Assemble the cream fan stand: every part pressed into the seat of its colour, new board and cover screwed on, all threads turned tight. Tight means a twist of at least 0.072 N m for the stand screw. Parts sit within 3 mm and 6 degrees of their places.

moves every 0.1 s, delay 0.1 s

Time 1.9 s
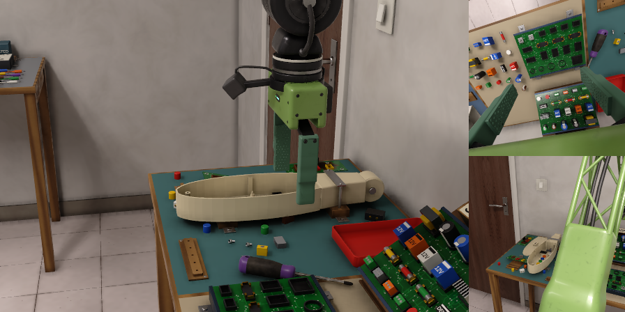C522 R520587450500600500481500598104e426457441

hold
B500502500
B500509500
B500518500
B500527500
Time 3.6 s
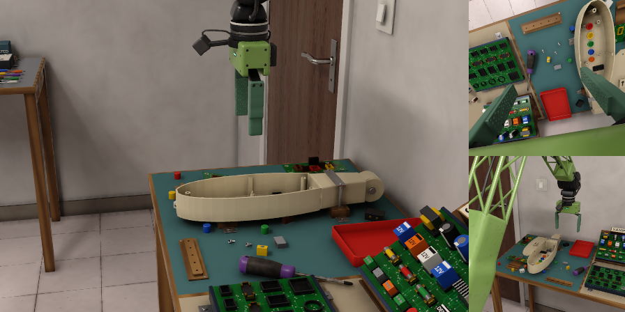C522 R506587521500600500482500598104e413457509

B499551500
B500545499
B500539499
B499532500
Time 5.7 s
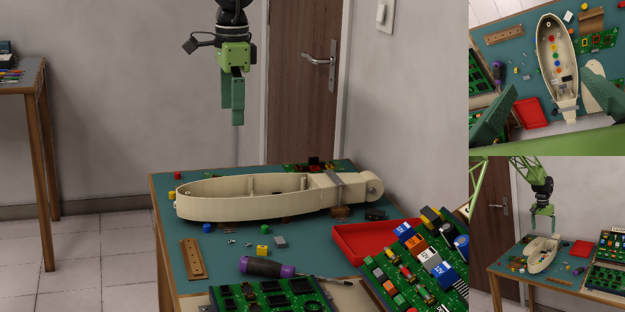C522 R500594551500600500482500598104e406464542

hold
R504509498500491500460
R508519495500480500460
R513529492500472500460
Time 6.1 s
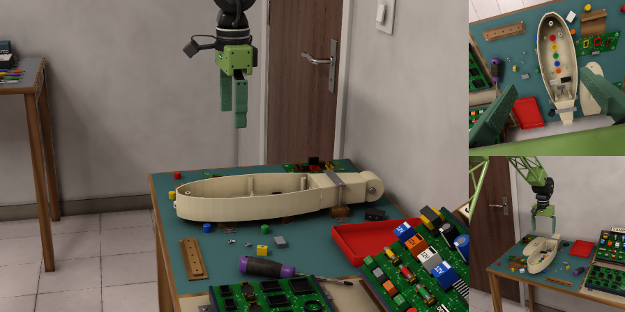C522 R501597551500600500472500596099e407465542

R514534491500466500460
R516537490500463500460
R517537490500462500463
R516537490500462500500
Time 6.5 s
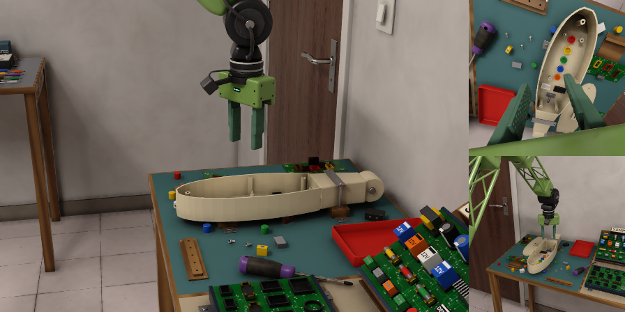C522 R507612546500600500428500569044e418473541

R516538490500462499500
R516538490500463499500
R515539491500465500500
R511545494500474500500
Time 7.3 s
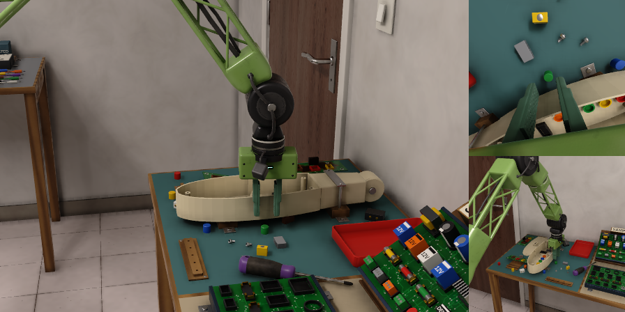C522 R517647540500600500400500498028e442495538

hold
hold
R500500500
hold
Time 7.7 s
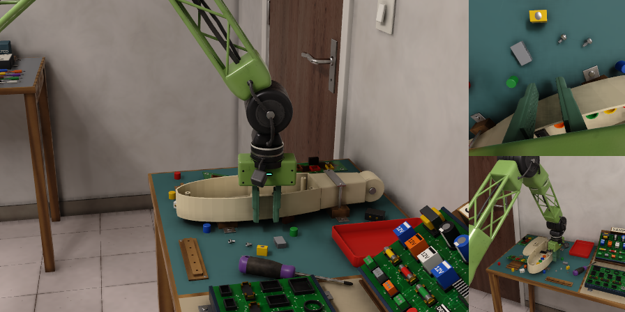C522 R517649540500600500400500498028e444497538

hold
hold
R510500498500505500500
R520500496500511500500
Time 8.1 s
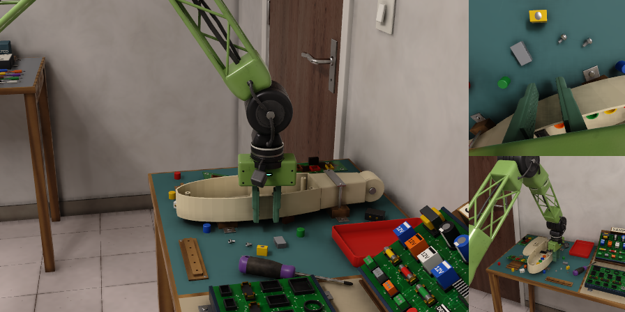C522 R517649540500600500400500499028e444497538

R530502495500517501500
R534501495500520500500
R530501495500517500500
R520500496500512500500
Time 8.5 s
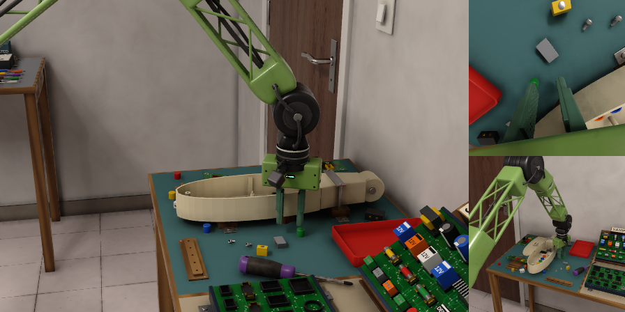C522 R532650538499600500404499527028e450505536

R510500498500506500500
R503500500
hold
hold
R500506500
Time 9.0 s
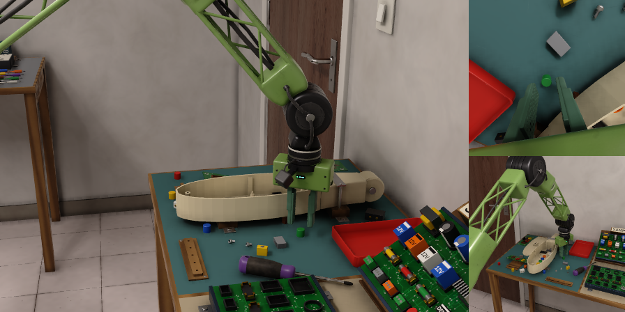C522 R534650537499600500405499533028e451506536

R501512501500500499500
R501514501
R500510500500500500471
R500506500
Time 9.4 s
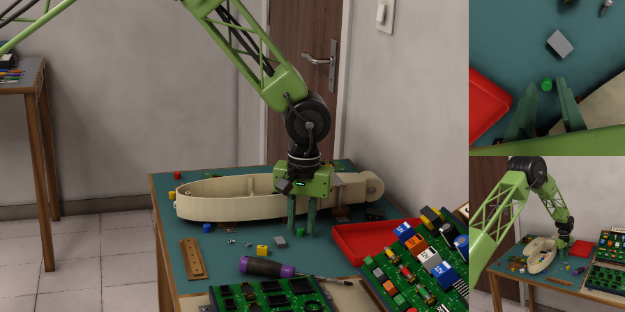C522 R535654538500600500405500533028e453509536

hold
hold
hold
hold
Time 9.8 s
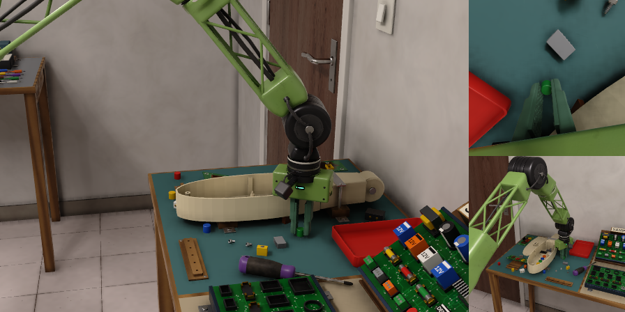C522 R535655538500600500405500532014e454509536

R500498500
R497487502500502500500
R493475505500505500500
R485463509500509500500
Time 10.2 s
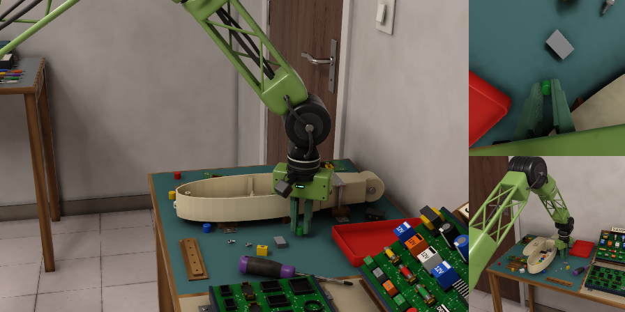C522 R534653538500600500406500534014e453508536

R480460513500512500500
R478467514500513500500
R478480514500513501500
R474492516500515501500
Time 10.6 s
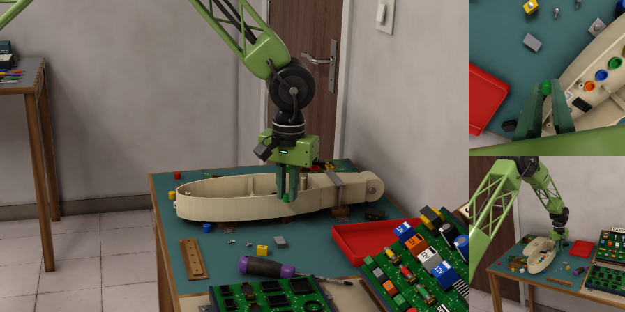C522 R525637544501600500414500551014e440493540

R470497519500518500500
R472503518500517500500
R474510516500515501500
R472518518500517501500
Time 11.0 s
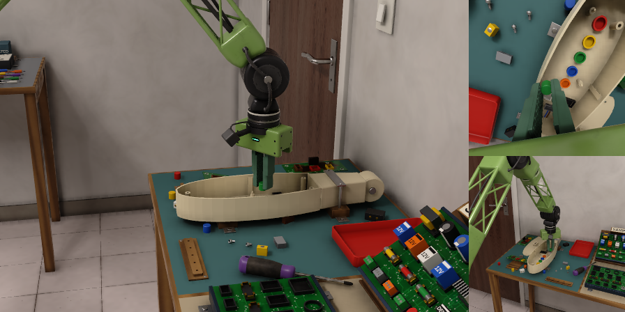C522 R513637551500600500429500571014e435488545

R470523520500518500500
R477522515500514500500
R487516508500508500500
R495509502
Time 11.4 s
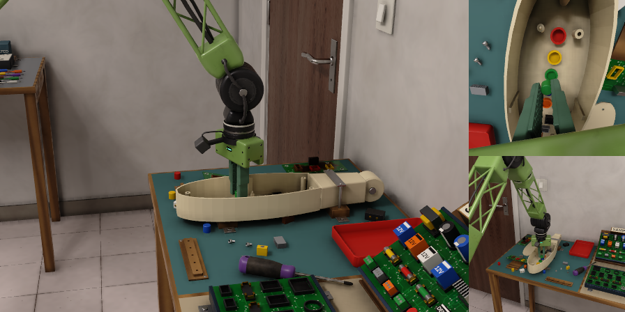C522 R503645558500600500446501584014e435488550

hold
hold
hold
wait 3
R501500500
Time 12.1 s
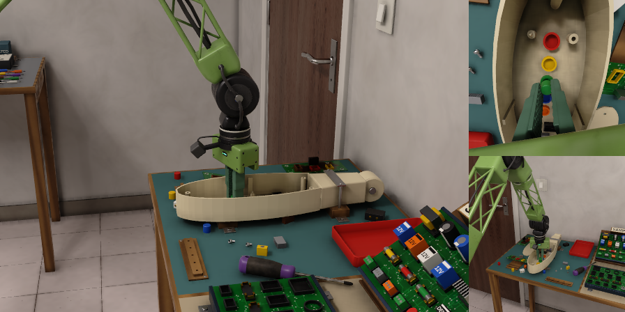C522 R502647559500600500448500586014e436489550

hold
hold
hold
R499504500
R499508500
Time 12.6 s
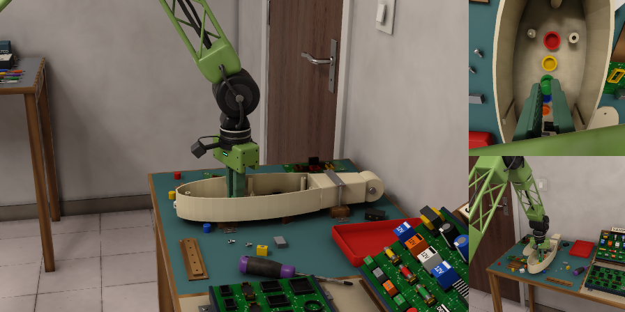C522 R502647559500600500448500586014e436489550

R500509500
R500508500
R500506500
hold
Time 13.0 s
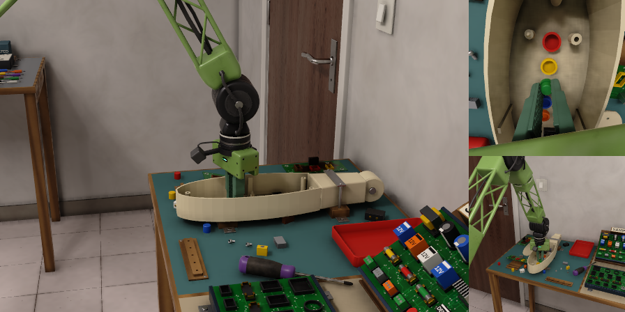C522 R502650559500600500448500586014e437491550

hold
R500502500500500500512
R500501500
R500500500
R499500501
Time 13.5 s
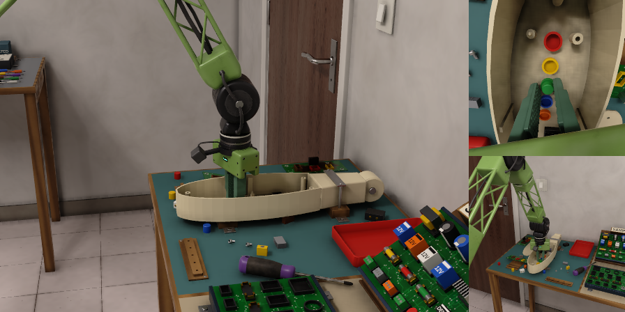C522 R502650558500600500448500586025e437491550

R499494501
R500484500500500500511
R502476497500501500500
R505474493501502499500
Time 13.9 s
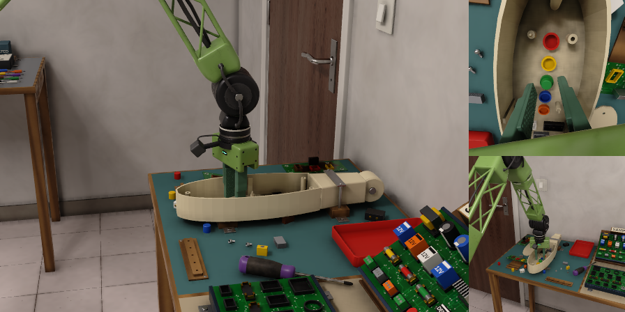C522 R502644559500600500449500586037e434487550

R510475485501505497500
R515479477502508496500
R524488466503511494500
R529495457503514492500
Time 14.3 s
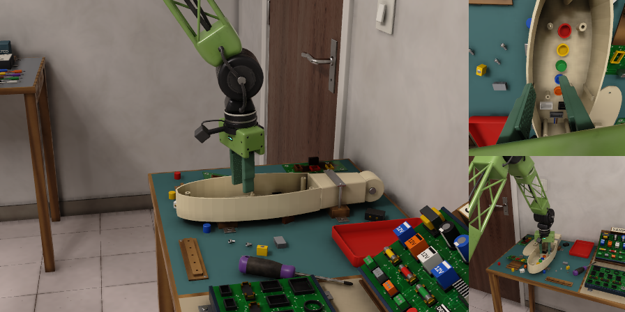C522 R509635548507600502459501591037e430483542

R525501462502512493500
R519506472502509495500
R516518477502508495500
R515530477501507495500
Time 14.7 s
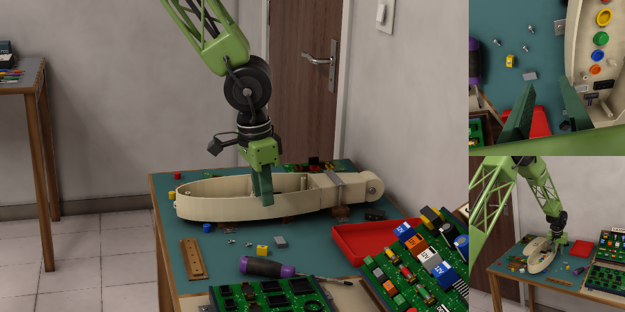C522 R517637536515599504473500596037e433485534

R513532481501506496500
R510524485501505497500
R506513491
R502504498
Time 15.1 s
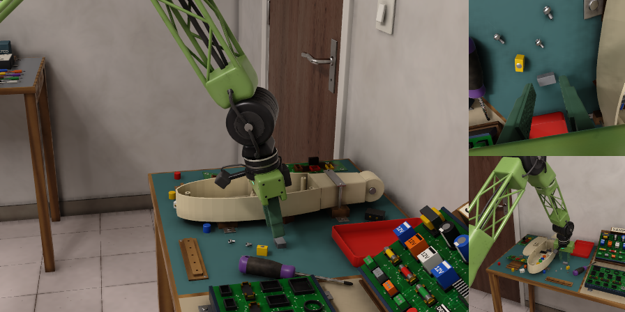C522 R522649527520598504481500598037e440493528

hold
hold
R501507501
R503513502500499500500
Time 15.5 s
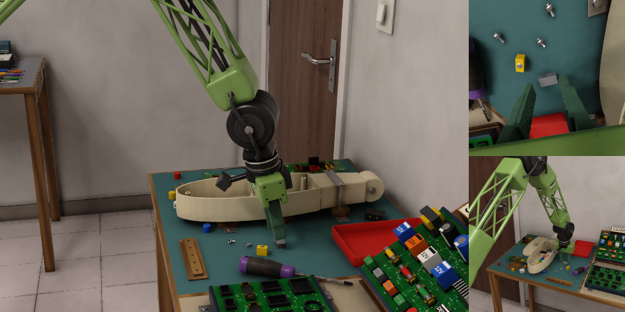C522 R522649527520598504481500598037e441494528

R504516502
R503512501500499500463
R501507501
hold
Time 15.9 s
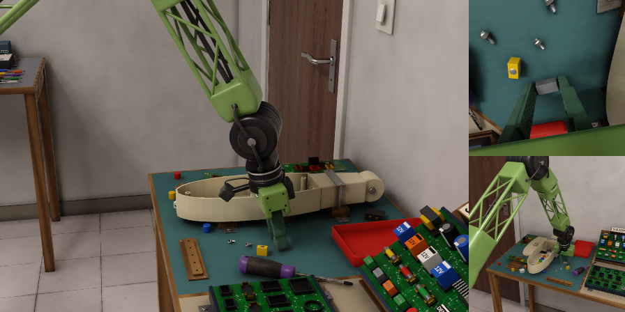C522 R524655528520598504479500598029e445498528

hold
hold
hold
R500499500
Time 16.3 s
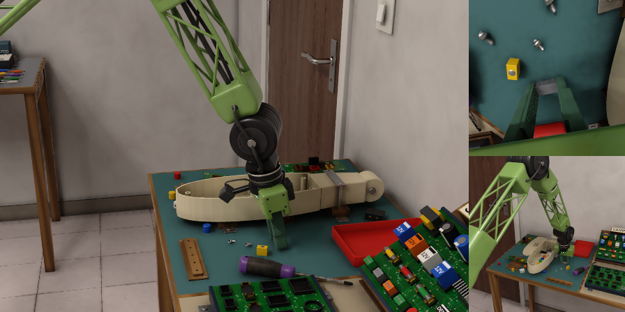C522 R524655528520598504479500598028e445498528

R497490499499500503500
R492481498498500508500
R485482496497500517500
R480488493495500524500
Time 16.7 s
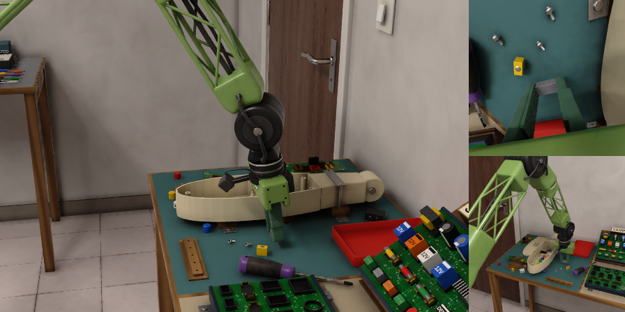C522 R521650528512599503479500598028e443496529

R477492492494501527500
R475493492494501528500
R475496492494500530500
R474499492493500531500
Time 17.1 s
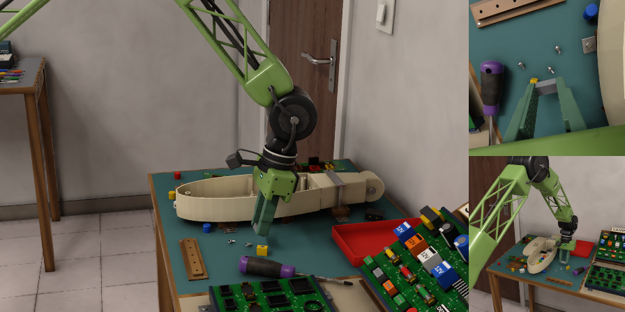C522 R511646524472596495480499598028e447501530

R473501492493500532500
R472503491493500535500
R471504491492501537500
R475505492492501534500
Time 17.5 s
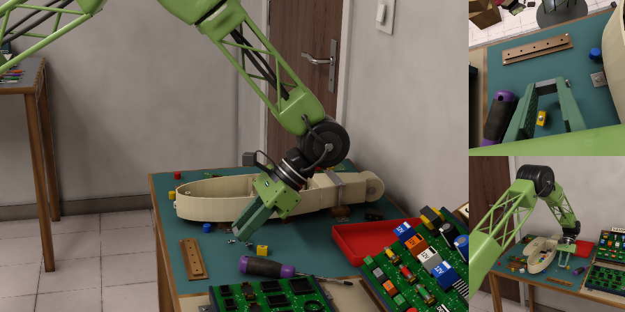C522 R497647520425565486481500598028e463524531

R480505494494500527500
R487508496497500518500
R494513498499500509500
R499512499
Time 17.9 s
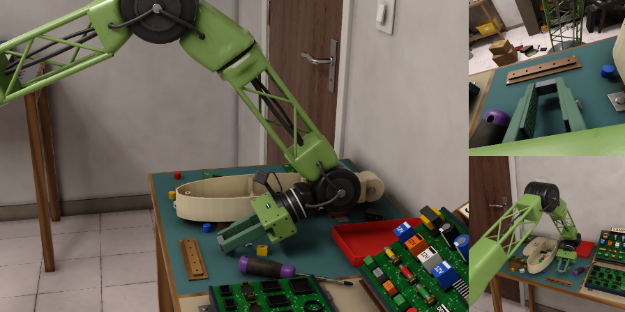C522 R491650519410541483481500598028e471539531

R500506500
hold
hold
R500501500500500500510
R500501500500500500508
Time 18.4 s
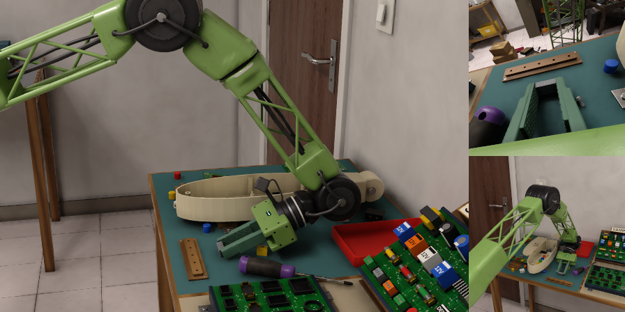C522 R491652518410541483481500598028e471540531

hold
hold
R500500500
R506498501
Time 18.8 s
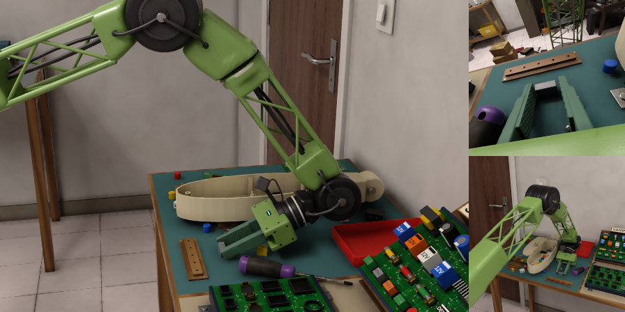C522 R492652519410540483481500598036e471540531

R512494502
R514491503
R511489503499501499500
R505493502496507495500
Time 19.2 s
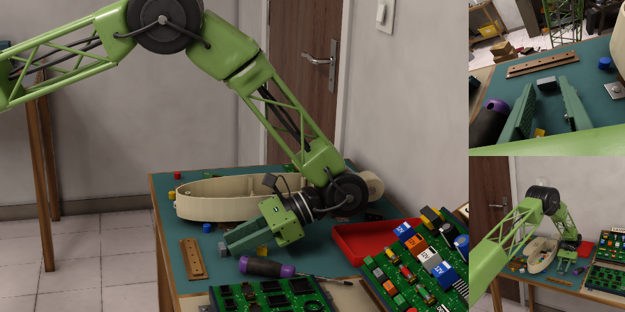C522 R496650519410541483481500598036e472541531

R499497502493513490500
R495498502490521484500
R495499504487527479487
R496500503485530477500
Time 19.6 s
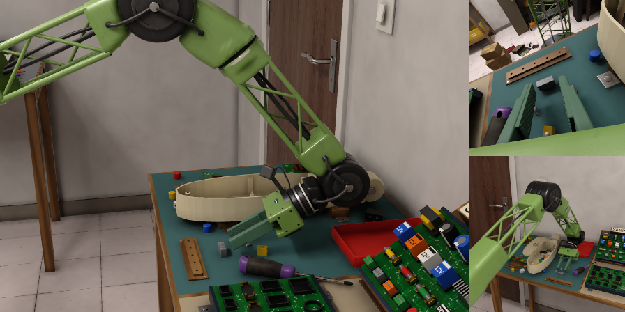C522 R496648521415552495501512599036e468533527

R499503503485530476500
R499504501485530476500
R500503500485531476500
R501503498485531476500
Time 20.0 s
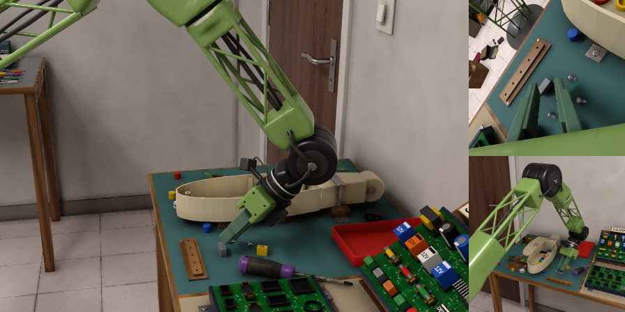C522 R495649522445582514556525579023e452508520

R500501498485530476500
R500500497485529477500
R501500496485528478500
R502500496488523481500
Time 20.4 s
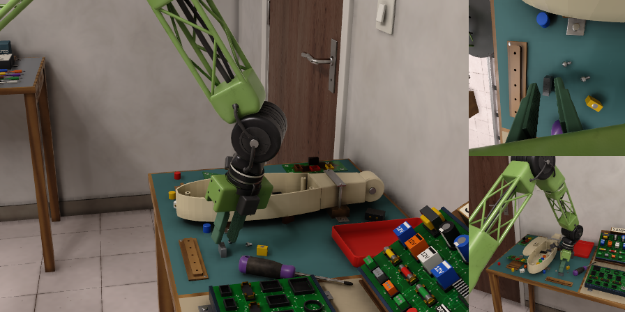C522 R495650521478597511588515545023e441495521

R501499497492516486500
R500500498496509493500
R500500499498503498500
hold
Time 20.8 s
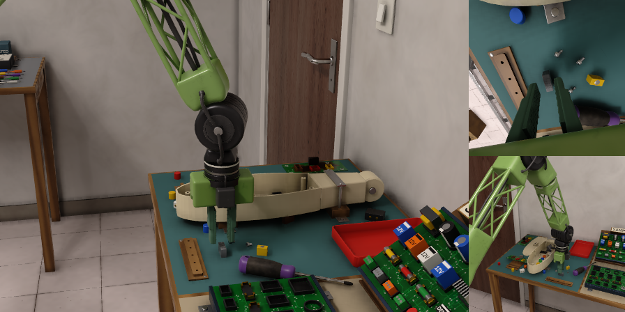C522 R495650519500600501598500519023e435488524

hold
R501506500
R502513499
R502515499
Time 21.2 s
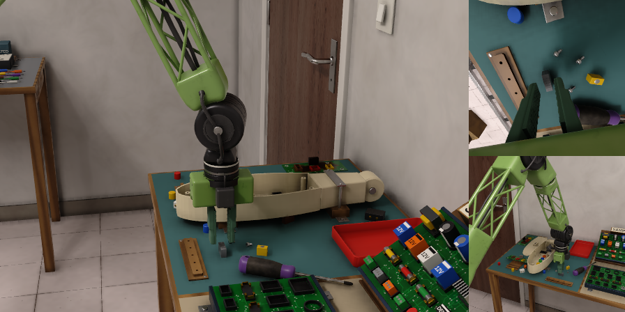C522 R495650519500600500598500519023e435488524

R500512499500500500476
R499507500
R500503500
hold
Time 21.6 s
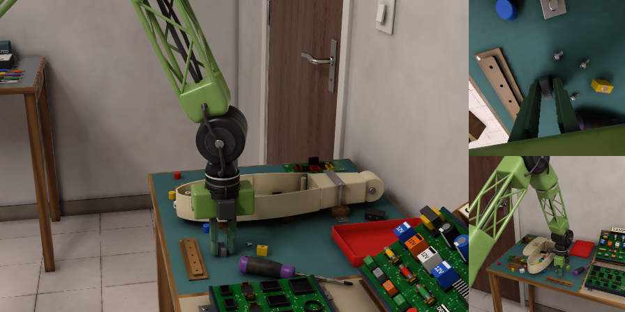C522 R495656519500600500598500519015e439492524

hold
hold
R500498500
R502490503
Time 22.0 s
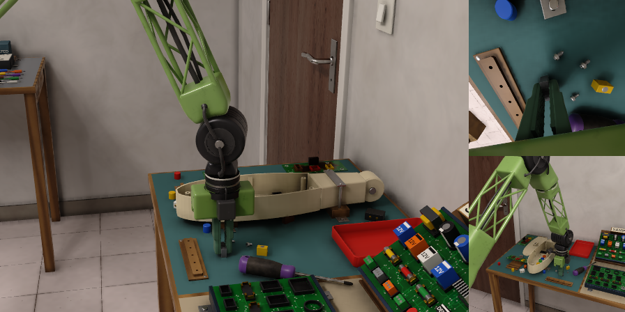C522 R495656519500600500598500519009e439492524

R506482507
R514477516
R522475526
R527471533
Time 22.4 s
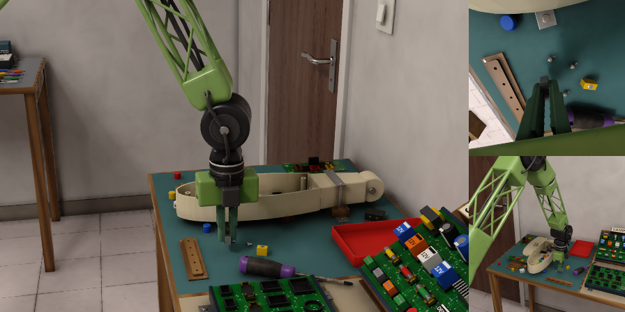C522 R499649522500600500598500519009e436489526

R529470536
R530475537
R532482538
R534491540
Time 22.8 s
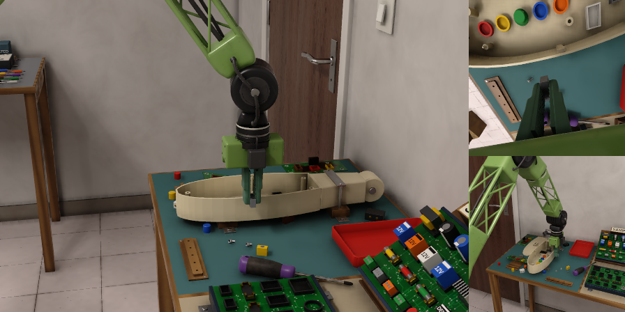C522 R511637538500600500598500519009e435487536

R534498541
R530505536
R525510530
R522519526
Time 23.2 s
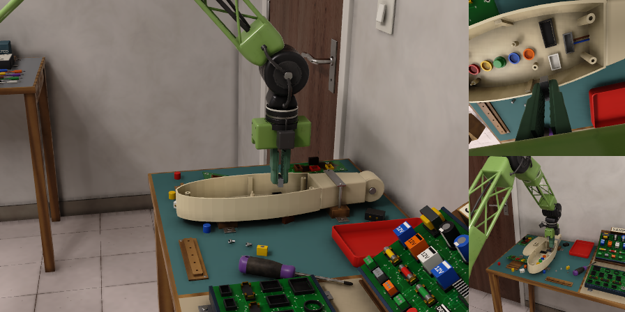C522 R526635555499600500598501519009e441494546

R521526524
R515526517
R508519509
R502510503
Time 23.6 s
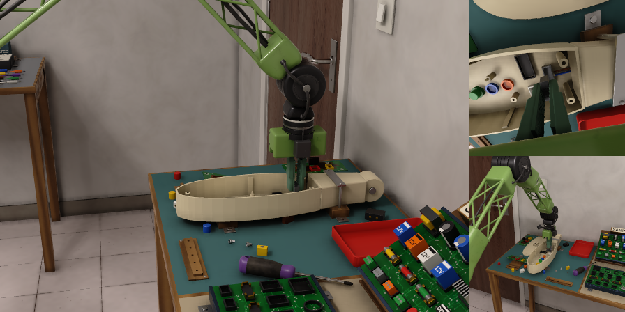C522 R534645565499600500598501519009e449505553

hold
hold
hold
R500505500
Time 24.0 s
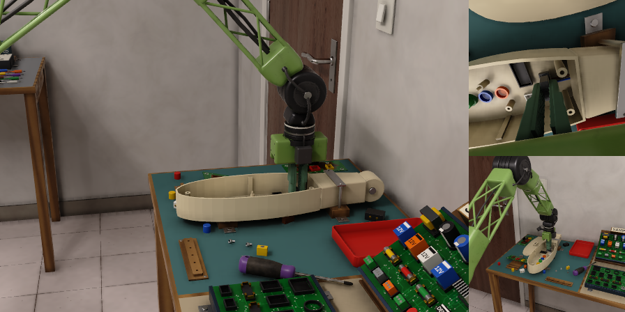C522 R535647565500600500598500519009e450506553

R500509500499499500500
R500511500
R500510500
R500511500
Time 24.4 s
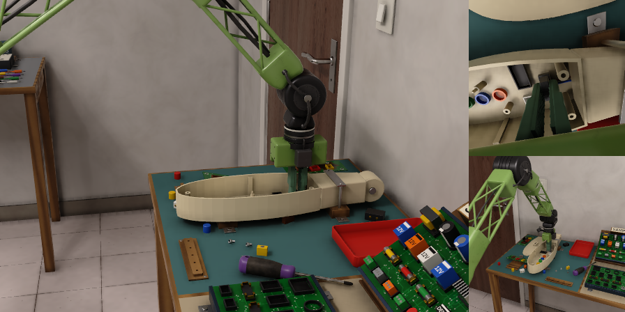C522 R535649565500600499598500520009e451508554

hold
R500501500
hold
hold
